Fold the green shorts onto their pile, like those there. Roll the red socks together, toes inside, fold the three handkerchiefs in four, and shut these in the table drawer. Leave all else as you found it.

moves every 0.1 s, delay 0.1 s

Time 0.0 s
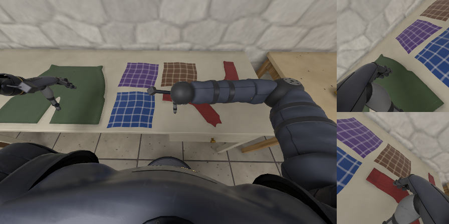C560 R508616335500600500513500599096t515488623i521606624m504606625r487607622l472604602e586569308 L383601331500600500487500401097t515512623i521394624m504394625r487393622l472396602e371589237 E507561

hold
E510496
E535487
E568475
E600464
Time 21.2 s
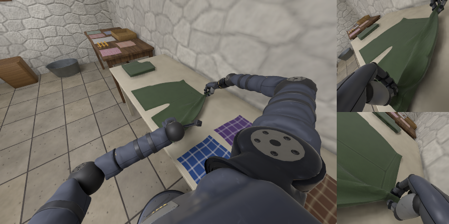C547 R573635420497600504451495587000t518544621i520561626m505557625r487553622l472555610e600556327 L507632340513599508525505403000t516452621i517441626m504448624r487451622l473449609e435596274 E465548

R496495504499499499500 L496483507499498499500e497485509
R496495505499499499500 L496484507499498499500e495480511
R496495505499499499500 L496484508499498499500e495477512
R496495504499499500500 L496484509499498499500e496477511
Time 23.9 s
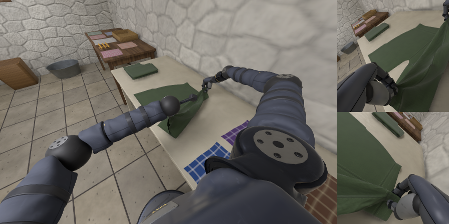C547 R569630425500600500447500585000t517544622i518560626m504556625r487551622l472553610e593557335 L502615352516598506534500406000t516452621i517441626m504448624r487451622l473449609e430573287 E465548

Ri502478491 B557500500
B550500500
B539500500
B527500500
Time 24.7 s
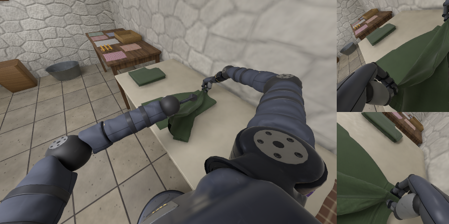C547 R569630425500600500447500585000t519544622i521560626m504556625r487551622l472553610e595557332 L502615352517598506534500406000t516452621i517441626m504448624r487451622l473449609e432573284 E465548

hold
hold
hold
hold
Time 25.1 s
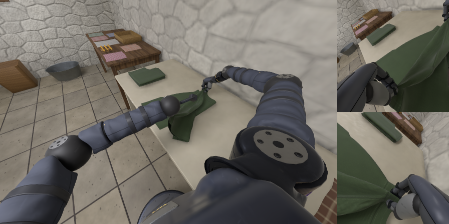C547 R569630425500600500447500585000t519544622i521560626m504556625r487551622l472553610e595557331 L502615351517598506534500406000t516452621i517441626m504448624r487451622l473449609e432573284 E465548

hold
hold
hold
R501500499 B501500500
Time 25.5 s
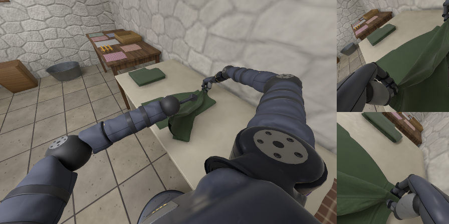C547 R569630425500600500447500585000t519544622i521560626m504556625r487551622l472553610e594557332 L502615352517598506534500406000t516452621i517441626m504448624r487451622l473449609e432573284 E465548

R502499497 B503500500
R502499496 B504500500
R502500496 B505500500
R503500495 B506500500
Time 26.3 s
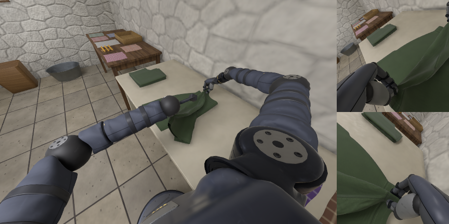C547 R572630421500600500447500585000t519544622i521560626m504556625r487551622l472553610e598556328 L502615352517598506534500406000t516452621i517441626m504448624r487451622l473449609e431573285 E465548

R507499490 B511500500
R507500489 B513500500
R507500489 B514500500
R507500489 B514500500
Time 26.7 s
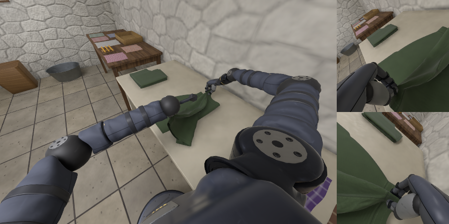C547 R575630417500600500447500585000t519544622i521560626m504556625r487551622l472553610e602554325 L502615352516598506534500406000t516452621i517441626m504448624r487451622l473449609e431573285 E465548

R508499488 B515500500
R510499487 B516500500
R509499487 B516500500
R509500486 B516500500
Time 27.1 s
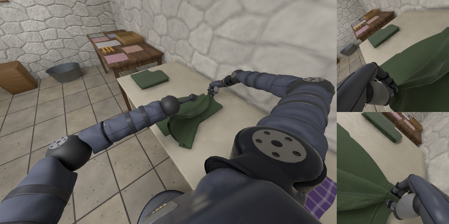C547 R579630411500600500447500585000t519544622i521560626m504556625r487551622l472553610e606553320 L502615352517598506534500406000t516452621i517441626m504448624r487451622l473449609e431573285 E465548

R509500486 B516500500
R509500486 B517500500
R509499486 B517500500
R509499486 B517500500
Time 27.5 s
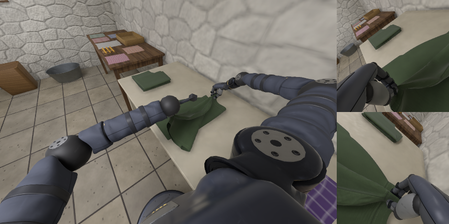C547 R582630405500600500447500585000t519544622i521560626m504556625r487551622l472553610e610551315 L502615352516598506534500406000t516452621i517441626m504448624r487451622l473449609e431573285 E465548

R510500486 B517500500
R510500486 B517500500
R509499487 B516500500
R508499487 B515500500
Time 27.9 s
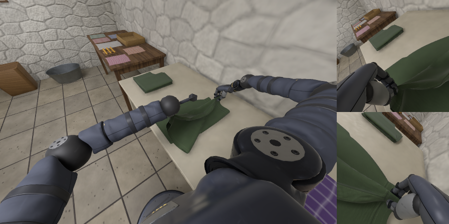C547 R587630399500600500447500585000t519544622i521560626m504556625r487551622l472553610e613549309 L502615352517598506534500406000t516452621i517441626m504448624r487451622l473449609e431573285 E465548

R509500487 B515500500
R508500488 B515500500
R508499489 B514500500
R507499489 B513500500
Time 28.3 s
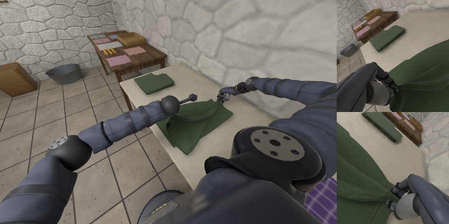C547 R590630394500600500447500585000t519544622i521560626m504556625r487551622l472553610e615547304 L502615352517598506534500406000t516452621i517441626m504448624r487451622l473449609e431573285 E465548

R507499490e505501489 B512500500
R506499491 B512500500
R506500491 B511500500
R505500492 B509500500
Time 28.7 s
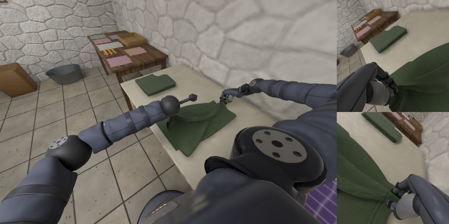C547 R593630390500600500447500585000t519544622i521560626m504555625r487551622l472553610e617547300 L502615352517598506534500406000t516452621i517441626m504448624r487451622l473449609e431573285 E465548

R504500493 B508500500
R504499493 B507500500
R503499495 B506500500
R502499496 B505500500
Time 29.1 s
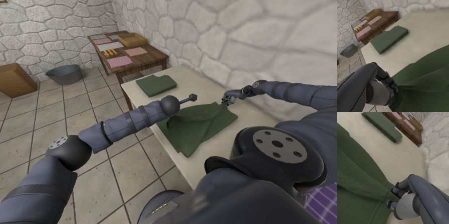C547 R595630387500600500447500585000t519544622i521560626m504555625r487551622l472553610e618547297 L502615352517598506534500406000t516452621i517441626m504448624r487451622l473449609e432573284 E465548

R502500497 B504500500
R502500498
hold
hold
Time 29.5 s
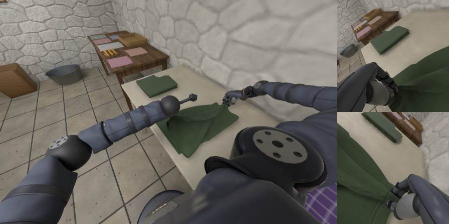C547 R596630386500600500447500585000t519544622i521560626m504555625r487551622l472553610e619547296 L502615352517598506534500406000t516452621i517441626m504448624r487451622l473449609e432573284 E465548

hold
hold
hold
R497502503499499499500 L495505505500501500500
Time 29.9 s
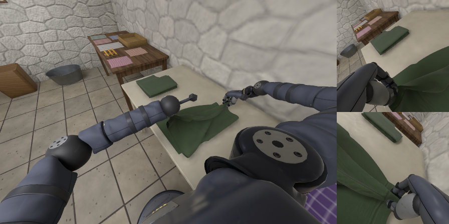C547 R596630386500600500447500585000t519544622i521560626m504555625r487551622l472553610e618547296 L502615352517598506534500406000t516452621i517441626m504448624r487451622l473449609e432573284 E465548

R495504506498499499500 L490510509
R494505507498499499500 L487514511500502499500
R494505507498499498500 L488514511
R495505507498499498500 L488514510500502499500
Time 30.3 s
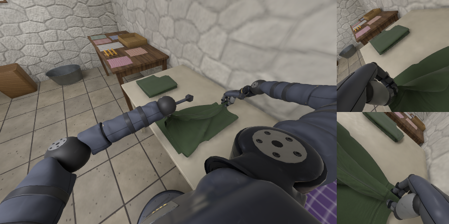C547 R594632388501600497446503584000t519544622i521560626m504555625r487551622l472553610e617547301 L498620355517598506532500405000t516452621i517441626m504448624r487451622l473449609e430576283 E465548

R495506506498499499500 L489515509
R495507505498499498500 L490516509501502500500
R495508505498498498500 L491516508501502499500
R496507505498498498500 L490516507500502499500
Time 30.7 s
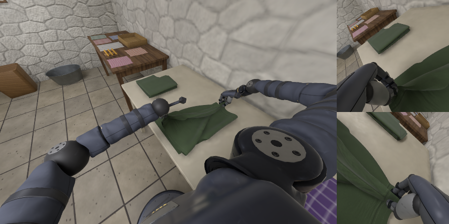C547 R592634391504600494445507583000t519544622i521560626m504555625r487551622l472553610e615548305 L494625359518598506530500404000t516452621i517441626m504448624r487451622l473449609e429578282 E465548

R496507504498499498500 L490517507500502499500
R496508504498499498500 L492518507501502499500e498504498
R496509504498499499500 L492518506501502500500
R496509503498499499500 L492518505500502500500
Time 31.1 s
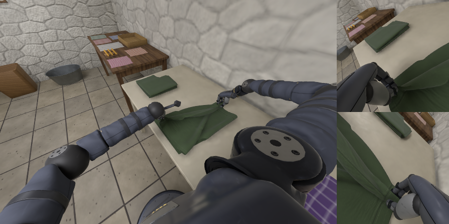C547 R591638393507599491443511581000t519544622i521560626m504555625r487551622l472553610e612550311 L490634363520598505526500403000t516452621i517441626m504448625r487451622l473449609e428581281 E465548

R497508502498499498500 L493518504
R498505501 L496511502500501499500
hold
hold
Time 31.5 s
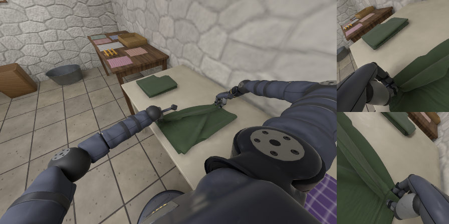C547 R590641394508599489442514580000t519544622i521560626m504555625r487551622l472553610e611551313 L488640364521598505524500403000t516452621i517441626m504448625r487451622l473449609e428583279 E465548

hold
hold
R499500501t500526486i499479491 L499500501
R499500502t499517493i499484494m500494497r500502500l500502500 L498500502t502485493i503519493m500504498r500497500l499497500
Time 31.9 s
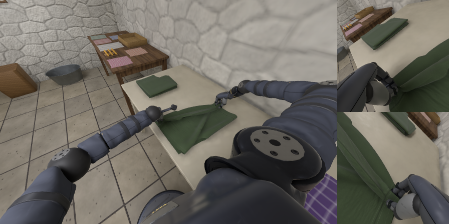C547 R590641394508599489442514580000t519544622i521560626m504555625r487551622l472553610e611551313 L488640364521598505524500403000t516452621i517441626m504448625r487451622l473449609e428583280 E465548

R498499503t496501500i499493498m500501499r500507500l501505500 L498500503t500502500i503507497m500496500r500493500l500495500
R498499503t495490502i499500499m500505500r500508500l500506500 L498500503t498512503i502501499m500494501r500490500l500491500
R497500502t495486502i499503499m501508500r500508500l500507500 L498500502t496518503i500496499m500489500r500488500l500490500
R497500502t496489502i500502499m500505500l500506500 L499500502i500497499m500494500r500495500l500494500
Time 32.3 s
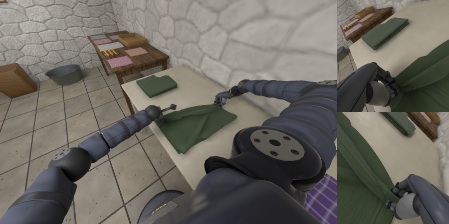C547 R589641395508599489442514580007t517538623i521560625m504559625r487558622l472558610e610552314 L487640366520598505524500403003t516460623i521442625m504443625r487443622l473442609e428583280 E465548

R498500502t498490501i500506500m500506500r500507500l500509500 L499500502t499511501i500493500m500493500r500493500l500493500
R498499503t500496500i500504500m500503500 L499500503t500503500i500496500m500497500r500497500
R498499503t501496499i500505500m500505500r500507500l500507500 L498500503t501504500i500493500m500494500r500493500l500492500
R498500503t501498500m500503500r500504500 L498500502t500502500i500497500m500497500r500496500l500495500
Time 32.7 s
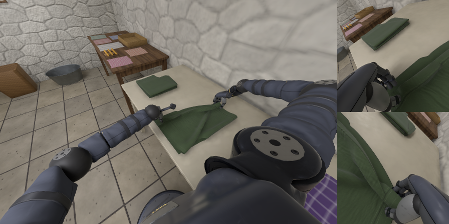C547 R588641396508599489442514580023t514527625i521565625m504565625r487565622l472567610e609552315 L487640367521598505524500403022t515472625i521436625m504435625r487436622l472434609e429583280 E465548

R498500502t500495500i500505500m500505500r500506500l500505500 L499500502t500506500i500494500m500494500r500494500l500493500
R498500502m500504500l500504500 L499500502t500503500i500497500m500497500r500497500l500497500
R498500502t500495500i500506500m500506500r500505500l500506500 L498500502t500506500i500494500m500494500r500494500l500494500
R498500502t500496500i500504500m500504500 L498500503
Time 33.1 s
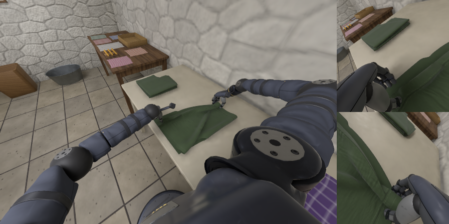C547 R587641397508599489442514580034t515523624i521571625m504571625r487572622l472574610e609552316 L486640368520598505524500403033t515477625i521429625m504429625r487429622l472427610e429583280 E465548

hold
hold
R500499500
hold
hold
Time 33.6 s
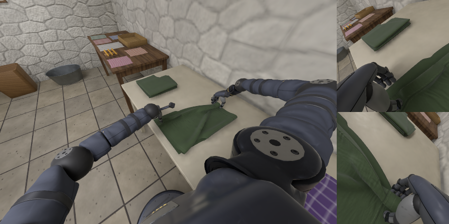C547 R587641398508599489442514580040t515519624i521575625m504574625r487575622l472577610e608552316 L486641369520598505524500403040t515480625i521426625m504425625r487425622l472423610e430583280 E465548

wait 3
Rr500501500 L500500499501499501500
R498497503t500498500i500502500m500502500r500502500l500502499 L504501494505496503500
R495494507t500496500i500504500m500504500r500504500l500504499 L507502490510494506500
R494492508 L505506493511493506500e504514494
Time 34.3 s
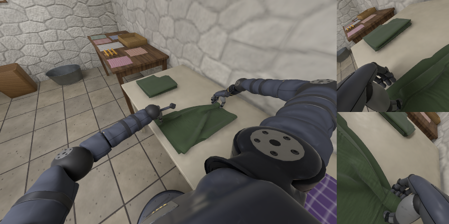C547 R586640399508599489442514580042t515518624i521576625m504576625r487576622l472578609e608553317 L487641367517598511528506404040t515480625i521426625m504425625r487425622l472423610e430585279 E465548

R494492507t500497500i500503500m500503500r500503500l500503500 L501510499508494504500e509517494
R495492507501500501500 L497507504504497502500e507511496
R495492507502501501500 L494502508502499501500e503502500
R495491506502502501500 L492501510
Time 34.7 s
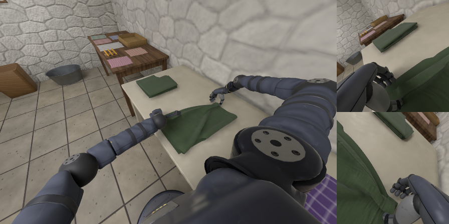C547 R584637402508599490442513581049t514515624i521579625m504579625r487579622l472582609e607553318 L486643368511597521534517407041t515481625i521426625m504425625r487425622l472423610e432589278 E465548

R495491505502503502500 L492500510
R495491505503503502500 L492500509
R495491504503503502500 L492501509
R495491503503503502500 L492501509
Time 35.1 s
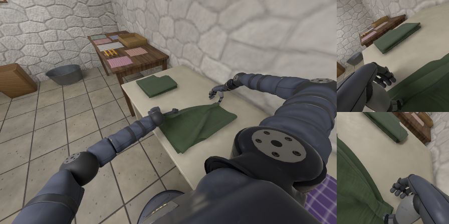C547 R582633405505600493445508583050t514515624i521579625m504579625r487579622l472582609e608552317 L483643372511597522534517407042t515482625i521426625m504425625r487425622l472423610e433588279 E465548

R495491503503503502500 L492501509t499498499
R494490503502503502500 L492501509
R494490503502502501500 L492501510
R495491502503502501500 L492500510e503494504
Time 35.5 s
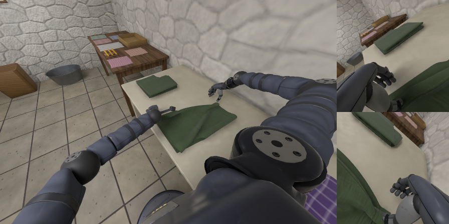C547 R579629406502600497449504586050t514515624i521579625m504579625r487579622l472582609e609552316 L480644376511597522534517407041t516481624i521426625m504425625r487425622l472423610e434587279 E465548

R495491501503503502500 L493500509e502492504
R497494500 L495500505e501495503
R499497500
hold
